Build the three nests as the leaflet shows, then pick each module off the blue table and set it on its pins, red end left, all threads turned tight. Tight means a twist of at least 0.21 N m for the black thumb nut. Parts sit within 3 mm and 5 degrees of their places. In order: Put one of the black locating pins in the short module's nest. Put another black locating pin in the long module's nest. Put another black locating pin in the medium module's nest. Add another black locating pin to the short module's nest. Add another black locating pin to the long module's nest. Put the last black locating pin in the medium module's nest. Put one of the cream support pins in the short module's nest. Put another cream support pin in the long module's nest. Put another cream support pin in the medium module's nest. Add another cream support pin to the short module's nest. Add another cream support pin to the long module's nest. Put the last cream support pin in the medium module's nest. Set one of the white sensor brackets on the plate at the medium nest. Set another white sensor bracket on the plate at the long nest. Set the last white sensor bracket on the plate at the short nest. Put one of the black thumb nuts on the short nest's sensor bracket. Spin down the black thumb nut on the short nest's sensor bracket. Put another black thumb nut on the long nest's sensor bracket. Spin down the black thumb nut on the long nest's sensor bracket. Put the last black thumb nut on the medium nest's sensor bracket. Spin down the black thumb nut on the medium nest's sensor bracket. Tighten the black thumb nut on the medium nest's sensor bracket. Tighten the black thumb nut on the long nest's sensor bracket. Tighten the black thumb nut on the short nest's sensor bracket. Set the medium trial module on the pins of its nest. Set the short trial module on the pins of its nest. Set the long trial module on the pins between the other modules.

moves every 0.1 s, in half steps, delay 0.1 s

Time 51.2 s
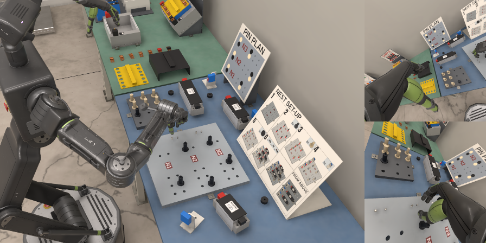C543 R490770535500600501526499596028t515525624i524568625m506568625r490540566l478539559e456727442 L425682582500600500416500446096t515512623i521394624m504394625r487393622l472396602e358650628

R419488574
R419492574
R419498574
R418504576498498500500
R421510573
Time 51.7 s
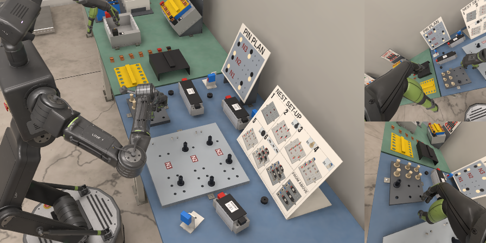C543 R469767555500600501527499596028t515525624i524568625m506568625r490540566l479539559e461734457 L425682582500600500416500446096t515512623i521394624m504394625r487393622l472396602e358650628

R427522569500500500500
R430534564
R447546544
R467556525e487528524
R487550510
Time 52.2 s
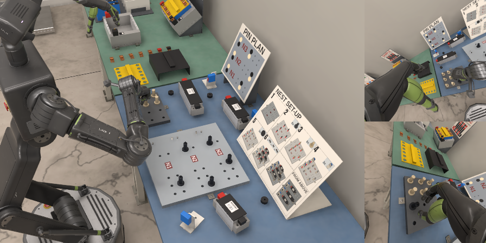C543 R450775573499600500526500596028t515525624i524568625m506568625r490540566l479539559e462744476 L425682583500600500416500446096t515512623i521394624m504394625r487393622l472396602e358650628

R496540503
R498520498
R498506498
hold
hold
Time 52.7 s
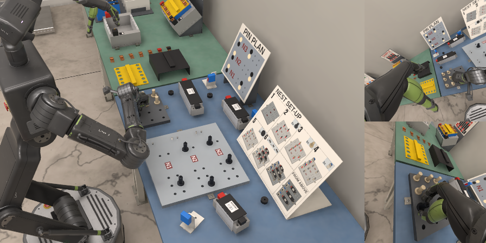C543 R449784574499600501526500596028t515525624i524568625m506568625r490540566l479539559e460747477 L425682583500600500416500446096t515512623i521394624m504394625r487393622l472396602e358650628

Rt500505500i500495500m500496500
hold
Rt500505500i500495500m500496500
R500498500t500505500i500495500m500496500
Rt500505500i500495500m500496500
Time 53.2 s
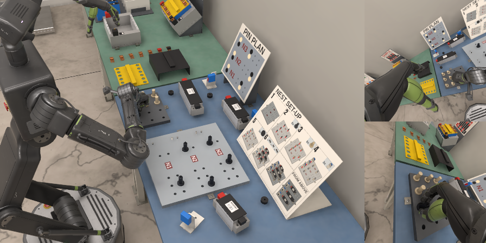C543 R449784574499600501526500596018t515531625i524563625m506564625r490540566l479539559e460747477 L425682583500600500416500446096t515512623i521394624m504394625r487393622l472396602e358650628

Rt500505500i500495500m500496500
Rt500499500i500495500m500496500
Ri500494500m500496501
Ri500500499m500498500
Rt500508498i499499499m500500499r500501499
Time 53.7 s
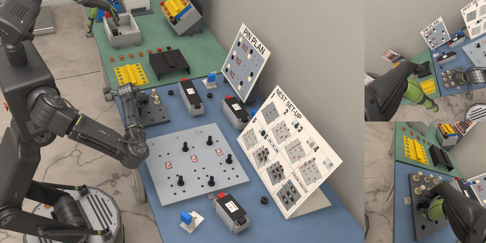C543 R449784574499600501526500596011t515531625i524556626m506558626r490540566l479539559e460747477 L425682583500600500416500446096t515512623i521394624m504394625r487393622l472396602e358650628

R498496498t500510498m500500499r500500497l500500498
R498482498i500498500
R500464498t501506499i500497499m500498499r500500497l501500497
R504452485i499496499r500500497
R512450470m500496498l500501498
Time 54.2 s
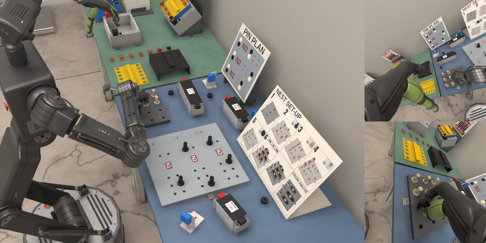C543 R449779574499600501526500596009t515535625i524558626m506560625r490540563l479539557e461746477 L425682583500600500416500446096t515512623i521394624m504394625r487393622l472396602e358650628

R525456444t501506498r500501498l500501498
R536462422t501507497i499495498r500501498l500501498
R540472410t501507498r500501498l500501498
R542480407500500502500r500501498l500501498
R544488407i500496499r500501498
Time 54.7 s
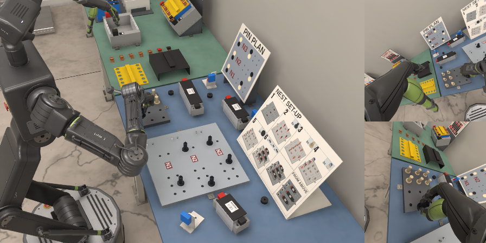C543 R458770555500600501526499597009t515534624i523557625m506559625r490541559l478541553e461737459 L425682582500600500416500446096t515512623i521394624m504394625r487393622l472396602e358650628

R542492409
R542496407
R543500405
R542506407
R540512410
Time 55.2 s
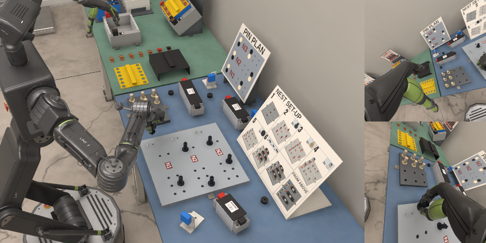C543 R470769529499600501526500597008t515535624i524557626m506559625r490542558l478541552e451722433 L425682582500600500416500446096t515512623i521394624m504394625r487393622l472396602e358650628

R537522420
R529530435
R515532462
R506530483
R499518496
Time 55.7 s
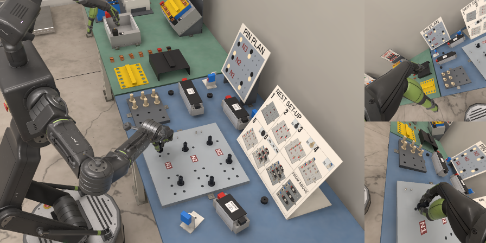C543 R478777512499600501526500597008t515535624i524557626m506559625r490542558l478541552e442711423 L425682582500600500416500446096t515512623i521394624m504394625r487393622l472396602e358650628

hold
hold
hold
R494500503
R494504503
R494506503
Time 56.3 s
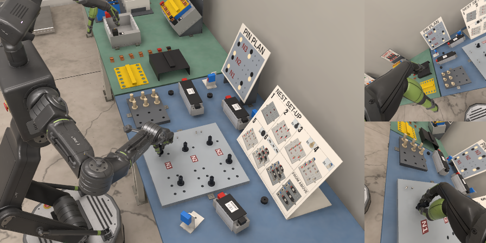C543 R478779512499600500526500597008t515535624i524557626m506559625r490542558l478541552e442712423 L425682582500600500416500446096t515512623i521394624m504394625r487393622l472396602e358650628

R496506501
R496510501
R498512500
R498512500
R498510500
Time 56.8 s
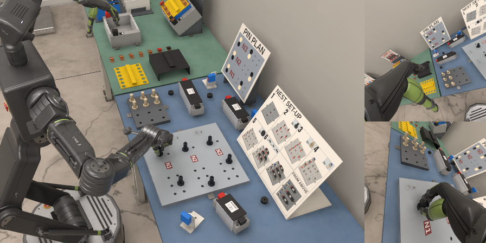C543 R478782512499600501526500597008t515535624i524557626m506559625r490542558l478541552e442713423 L425682582500600500416500446096t515512623i521394624m504394625r487393622l472396602e358650628

R496506501
R496502501
hold
R498498502
hold
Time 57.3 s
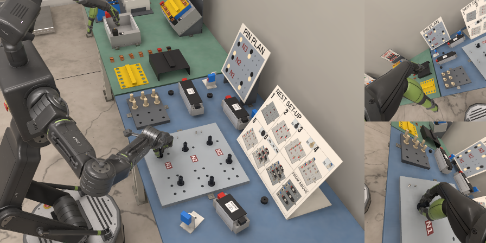C543 R478784512499600500526500597008t515535624i524557626m506559625r490542558l478541552e442714424 L425682582500600500416500446096t515512623i521394624m504394625r487393622l472396602e358650628

hold
hold
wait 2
R496498503
hold
Rt502507498r500501499
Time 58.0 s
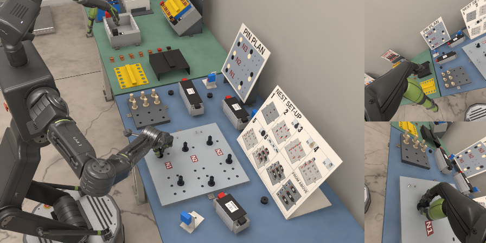C543 R478784513499600500526500597008t515534625i524556626m506559625r490542558l478541552e442714424 L425682582500600500416500446096t515512623i521394624m504394625r487393622l472396602e358650628

hold
hold
Rt501504499i499498499m500498499
Rt499500500i500501500m500501500r500499500
R496496501t500498500i500502500m500502500
Rt500496500i500504500m500505500
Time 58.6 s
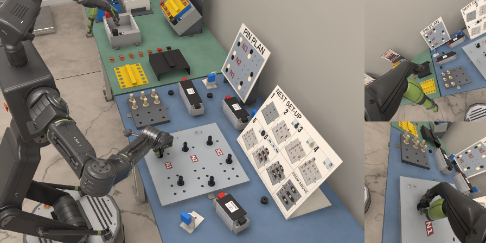C543 R478784513499600500526500597010t515533625i524557625m506560625r490542557l478541552e442714424 L425682582500600500416500446096t515512623i521394624m504394625r487393622l472396602e358650628

Rt500492500i500511500m500509500r500500502l500500502
R498498500m500506500r500500504l500500503
Rt500496500i500506500r500499503l501498505
Rr500500502
R498488500i500501500m500501501r500500502l500500502
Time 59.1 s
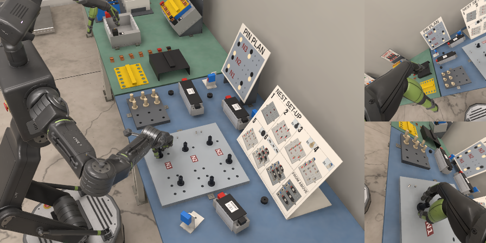C543 R478784513499600500526500597027t515526625i524568625m506568625r490541561l479540556e442714424 L425682582500600500416500446096t515512623i521394624m504394625r487393622l472396602e358650628

R498472500r500500502l500500502
R497456508r500500502
R495446523500502500500r500500502
R492446547500504500500r500500502
R488454574500504500500l500500501
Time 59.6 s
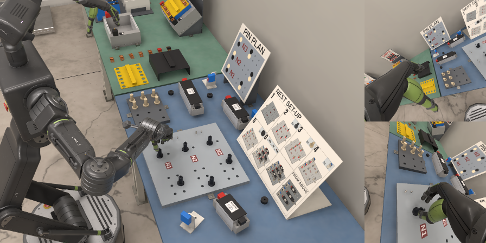C543 R477775516499600501527500596028t515525625i524569625m506569626r490541564l479539559e442713424 L425682582500600500416500446096t515512623i521394624m504394625r487393622l472396602e358650628

R485468593500506500500r500499501e551552562
R484476601500508500500r500499501
R484482605500508500500
R482488605500508500500
R482492603500506498500
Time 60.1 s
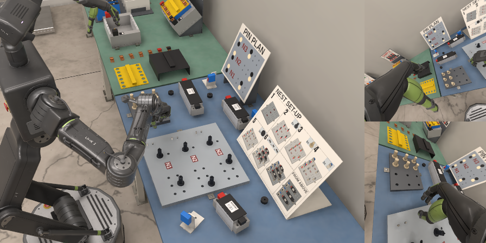C543 R474768542498600501533500594028t515525625i524569625m506569626r490540566l478539560e456727441 L425682583500600500416500446096t515512623i521394624m504394625r487393622l472396602e358650628

R482494605500506498500
R482498605500508498500
R482502605500508498500
R484504603502508498500
R484506603502508498500e506508604
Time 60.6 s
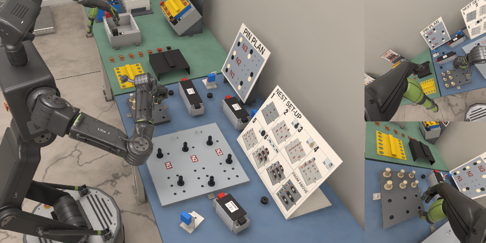C543 R470768571499600500540500592028t515525625i524569625m506569626r490540566l478539560e464737471 L425682583500600500416500446096t515512623i521394624m504394625r487393622l472396602e358650628

R482510603500506498500
R484512601500506498500
R485518597502508498500
R487524593502508498500
R488532576502506500500
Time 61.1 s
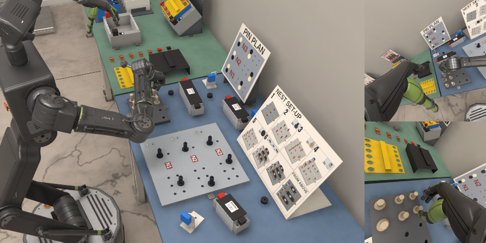C543 R466772599499600500546501589028t515525625i524569625m506569626r490540566l478539560e463739500 L425682583500600500416500446096t515512623i521394624m504394625r487393622l472396602e358650628

R491542552
R495546525
R499540508
R500528498
R499512496
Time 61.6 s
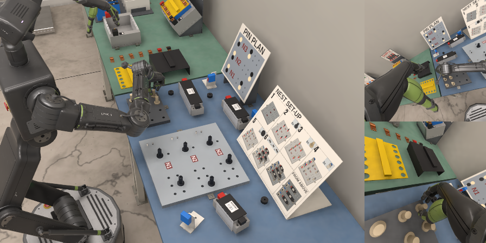C543 R465783609499600500548501588028t515525625i524569625m506569626r490540566l478539560e458743511 L425682583500600500416500446096t515512623i521394624m504394625r487393622l472396602e358650628

hold
hold
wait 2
R499498496
hold
hold
